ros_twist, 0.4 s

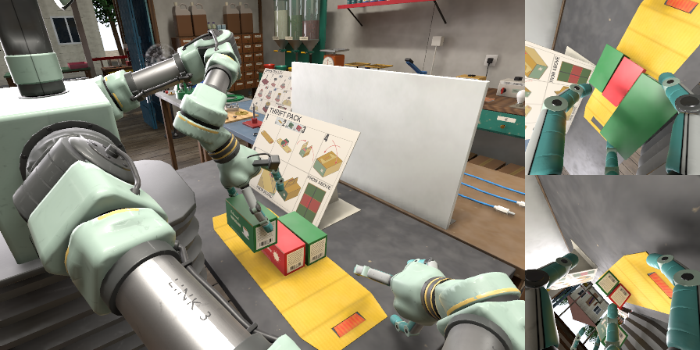R 484 -351 76, 32 71 -63, -92 7 -39, 108, tips 0 -62 146, 54 31 146, -53 31 146. L 361 -98 186, 51 0 -86, -43 -87 -25, 119, tips 0 79 146, 37 -21 151, -69 -42 145. Base. Camera 71 -599 532, 45 78 -44, 85 -52 -4

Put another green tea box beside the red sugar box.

right_twist: {linear: {x: 0.001, y: 0.001, z: 0.000}, angular: {x: 0.00, y: 0.00, z: 0.00}}
right_gripper: {position: 0.108}
right_thumb: {thumb_x: 0.000, thumb_y: 0.000, thumb_z: 0.000}
right_index: {index_x: 0.000, index_y: 0.000, index_z: 0.000}
right_middle: {middle_x: 0.000, middle_y: 0.000, middle_z: 0.000}
left_twist: {linear: {x: 0.007, y: -0.004, z: -0.127}, angular: {x: 0.00, y: -0.02, z: 0.00}}
left_gripper: {position: 0.104}
left_thumb: {thumb_x: 0.000, thumb_y: 0.000, thumb_z: 0.000}
left_index: {index_x: 0.000, index_y: 0.000, index_z: 0.000}
left_middle: {middle_x: 0.000, middle_y: 0.000, middle_z: 0.000}
cmd_vel: {linear: {x: 0.000, y: 0.000}, angular: {z: 0.000}}
